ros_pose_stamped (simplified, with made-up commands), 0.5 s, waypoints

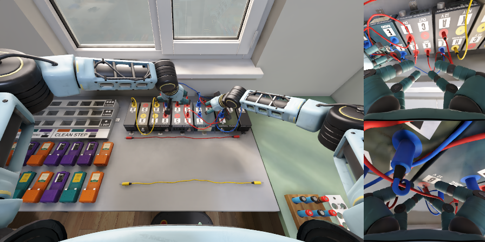R 649 -155 80, 55 25 -80, -50 86 -8, 32, tips 19 -24 109, 19 24 109, -19 4 129, -19 -9 131. L 576 26 197, 47 -9 -88, 17 98 -1, 32, tips 19 24 109, 19 -24 109, -19 -16 131, -19 16 131. Base. Head 0 53. Camera 129 -1 636, 60 0 -80, 0 -100 0
right_pose: {position: {x: 0.6492, y: -0.1554, z: 0.0804}, orientation: {x: -0.258, y: 0.912, z: 0.046, w: 0.316}}
right_gripper: {position: 0.0320}
right_thumb: {thumb_x: 0.0186, thumb_y: -0.0240, thumb_z: 0.1091}
right_index: {index_x: 0.0186, index_y: 0.0242, index_z: 0.1092}
right_middle: {middle_x: -0.0186, middle_y: 0.0044, middle_z: 0.1286}
right_ring: {ring_x: -0.0186, ring_y: -0.0092, ring_z: 0.1313}
left_pose: {position: {x: 0.5765, y: 0.0265, z: 0.1970}, orientation: {x: 0.083, y: 0.965, z: -0.028, w: 0.246}}
left_gripper: {position: 0.0319}
left_thumb: {thumb_x: 0.0186, thumb_y: 0.0240, thumb_z: 0.1092}
left_index: {index_x: 0.0186, index_y: -0.0241, index_z: 0.1090}
left_middle: {middle_x: -0.0186, middle_y: -0.0157, middle_z: 0.1311}
left_ring: {ring_x: -0.0186, ring_y: 0.0158, ring_z: 0.1311}
base: {forward: 0.0000, left: 0.0000, turn_left: 0.000}
head: {pan: 0.001, tilt: 0.925}

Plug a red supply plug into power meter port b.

right_pose: {position: {x: 0.6472, y: -0.1565, z: 0.0815}, orientation: {x: -0.258, y: 0.912, z: 0.046, w: 0.316}}
right_gripper: {position: 0.0310}
right_thumb: {thumb_x: 0.0186, thumb_y: -0.0246, thumb_z: 0.1089}
right_index: {index_x: 0.0186, index_y: 0.0238, index_z: 0.1093}
right_middle: {middle_x: -0.0196, middle_y: 0.0016, middle_z: 0.1280}
right_ring: {ring_x: -0.0236, ring_y: -0.0070, ring_z: 0.1302}
left_pose: {position: {x: 0.5766, y: 0.0270, z: 0.1968}, orientation: {x: 0.085, y: 0.964, z: -0.028, w: 0.250}}
left_gripper: {position: 0.0320}
left_index: {index_x: 0.0186, index_y: -0.0243, index_z: 0.1091}
left_middle: {middle_x: -0.0186, middle_y: -0.0155, middle_z: 0.1307}
left_ring: {ring_x: -0.0186, ring_y: 0.0160, ring_z: 0.1305}
base: {forward: -0.0007, left: 0.0003, turn_left: 0.000}
